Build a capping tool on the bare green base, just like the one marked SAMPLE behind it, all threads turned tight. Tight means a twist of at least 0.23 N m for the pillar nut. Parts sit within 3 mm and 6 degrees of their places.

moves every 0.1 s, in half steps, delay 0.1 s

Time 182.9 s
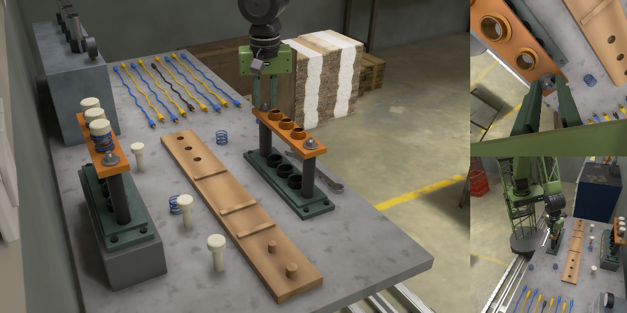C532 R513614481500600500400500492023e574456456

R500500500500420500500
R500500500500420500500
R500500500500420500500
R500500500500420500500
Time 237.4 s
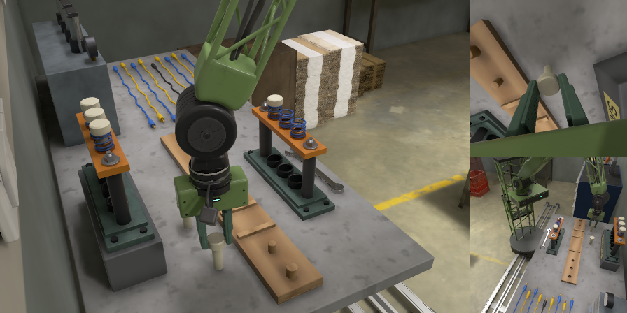C532 R487635394500600500403500474031e547474400

R526418534
R538416551
R548422560
R551430569
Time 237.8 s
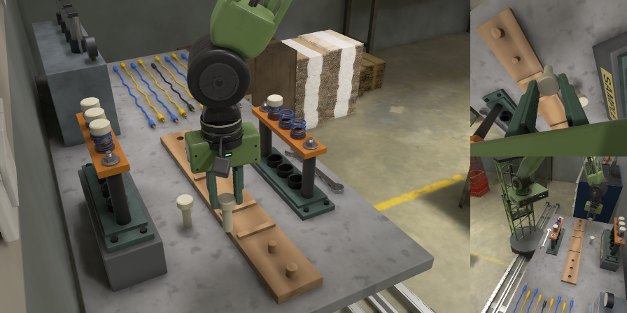C532 R492620400500600500403500474031e558462405

R554434571
R556438573
R556440573
R557440574
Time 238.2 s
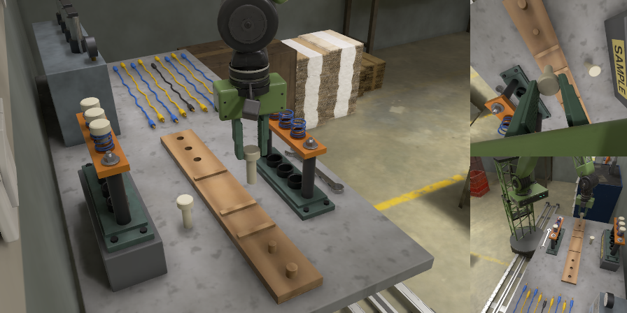C532 R505604418500600500403500474031e574450414

R557440574
R557442574
R556444575
R556452575
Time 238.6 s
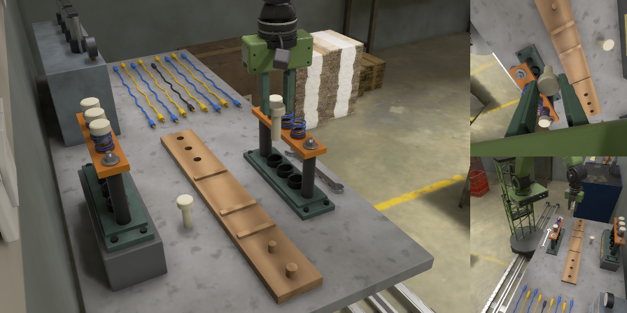C532 R515592432500600500403500474031e589440423

R554466571
R542494558
R529520540
R515532519
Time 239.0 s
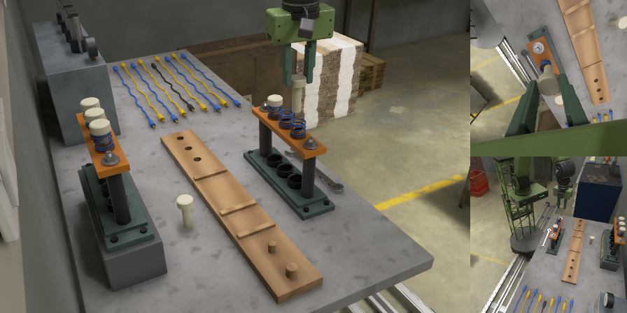C532 R527586448500600500403500474031e601435429

R505526507
R501516501
hold
hold
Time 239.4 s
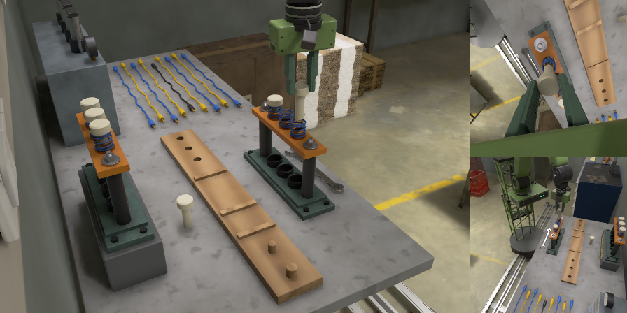C532 R528591449500600500403500474031e598437432

hold
R497514500
R497528500
R497530500
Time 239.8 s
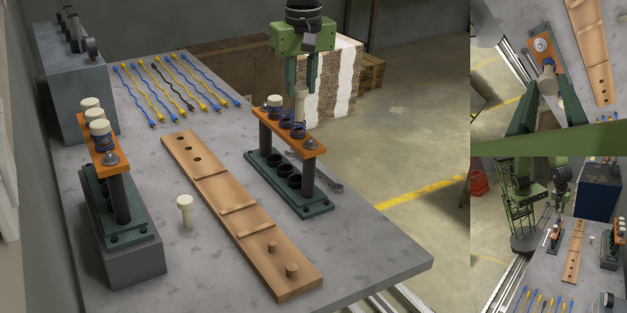C532 R528592449500600500403500474031e597437432

R500524500
R501524501
R500528500
R500536500
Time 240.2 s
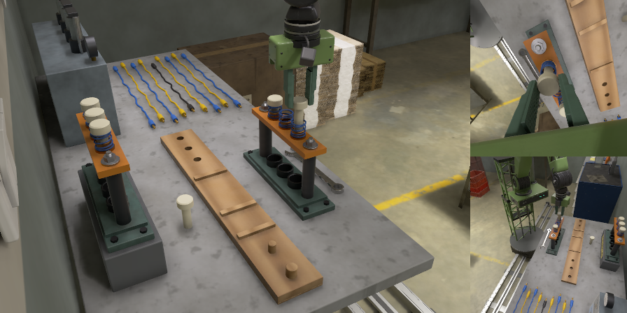C532 R528598450500600500403500474031e592440433

R500540500
R500534500
R500518500
R500506500
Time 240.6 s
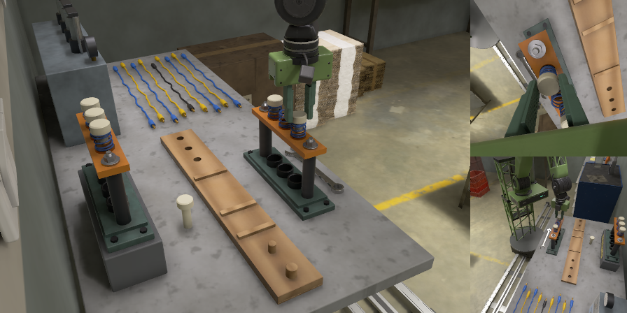C532 R528606450500600500403500474031e586444435

hold
hold
R500500500500500500510
R500500500500500500509
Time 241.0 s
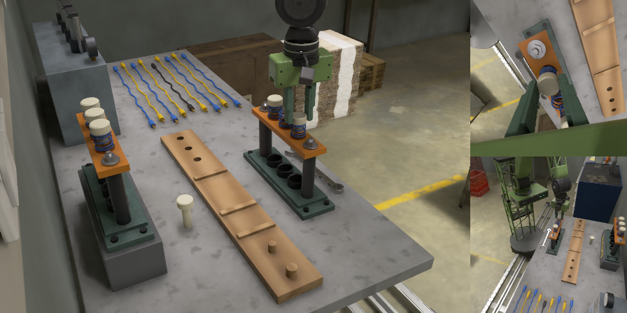C532 R528607450500600500403500474031e585444435

hold
hold
R500498500
R500482500
R499466499500500500507
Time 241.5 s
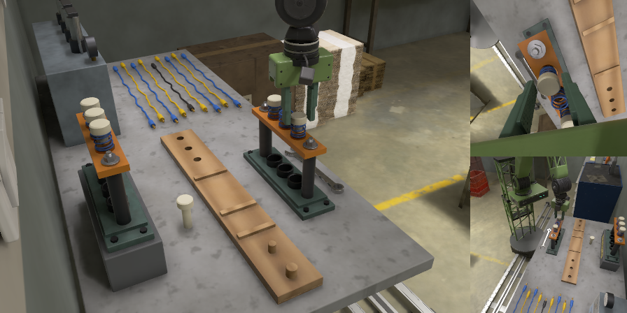C532 R528607450500600500403500474040e586444435

R487454493
R470456486
R444474476
R424494468
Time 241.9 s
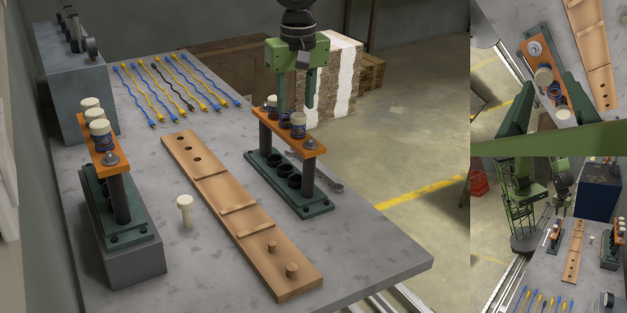C532 R525598448500600500403500474047e590441432

R411516461
R409526460
R409532460
R412536460
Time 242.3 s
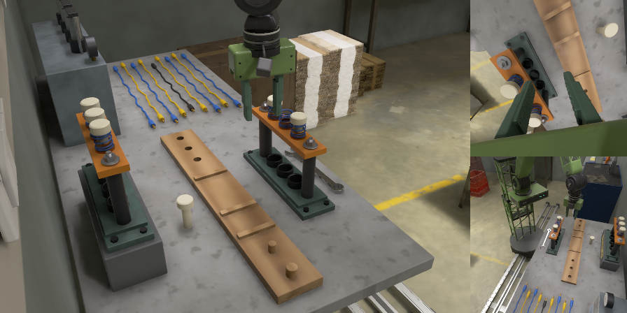C532 R507600440501600500403501474047e579447428

R412538460
R412540460
R415548463
R421554465
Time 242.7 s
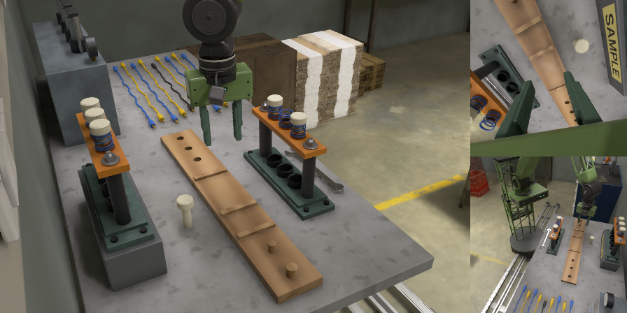C532 R488608431501600500403501474047e564458423

R429564471
R444568476
R463566485
R480558492
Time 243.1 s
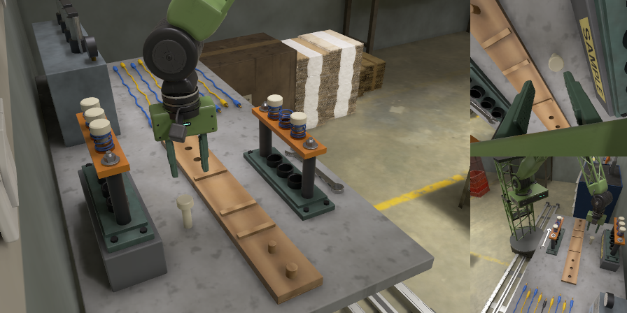C532 R473621425501600500403501474047e549471420

R491544498
R499530499
R501514499
R500504500
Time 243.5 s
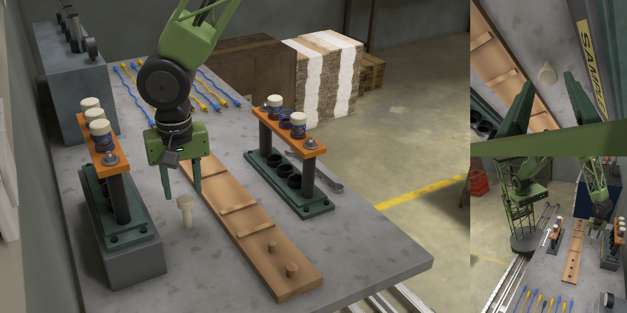C532 R470631423501600500403501474047e543478419

hold
hold
hold
R500504500
R501510501
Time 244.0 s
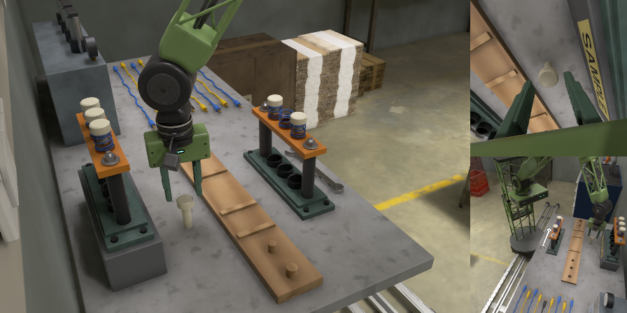C532 R470632423500600500403500474047e542478419

R500512500
R500512500
R500512500
R500512500
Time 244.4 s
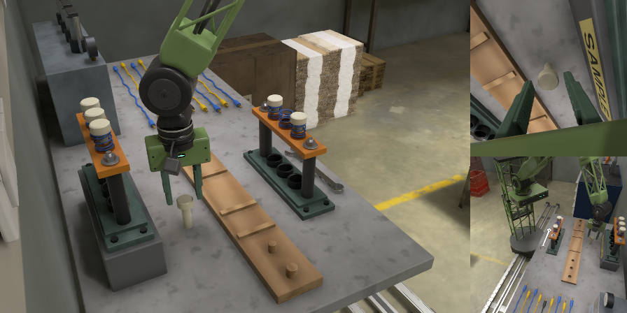C532 R470634423500600500403500474047e541479420

R500512500
R501512499
R501510501500500500476
R500506500
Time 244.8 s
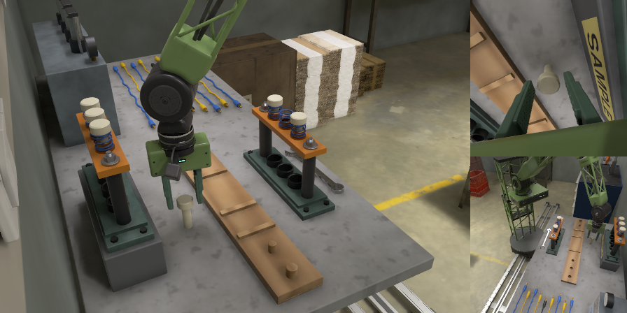C532 R470637423500600500403500474047e540481420

hold
hold
R500500500
hold
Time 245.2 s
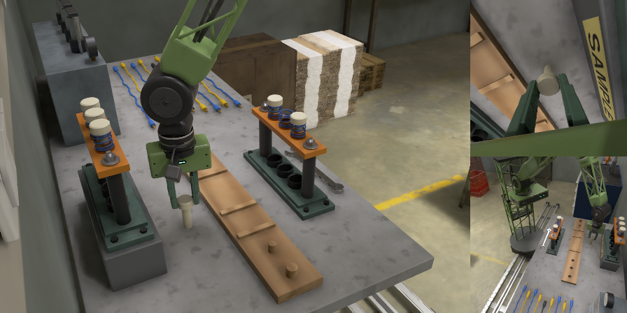C532 R470637423500600500403500474031e540481420

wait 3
R501482501
R503460503
R517434511
R532422521
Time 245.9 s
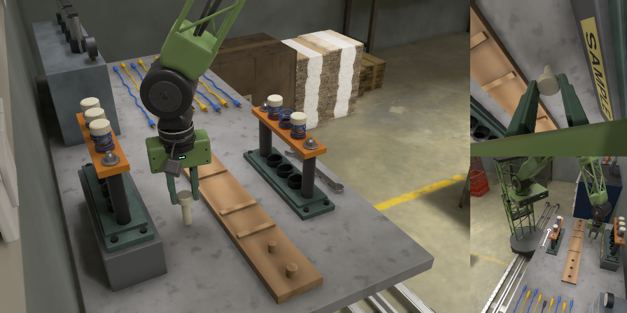C532 R471633424500600500403500474031e542479420

R547416532
R557422539
R566430544
R570432548
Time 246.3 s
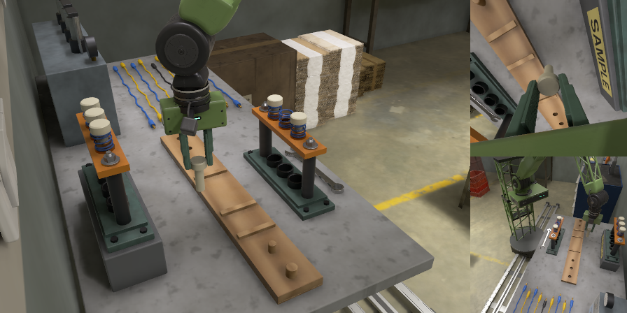C532 R480616430500600500403500474031e555465423

R572436549
R572438549
R572438549
R573438551
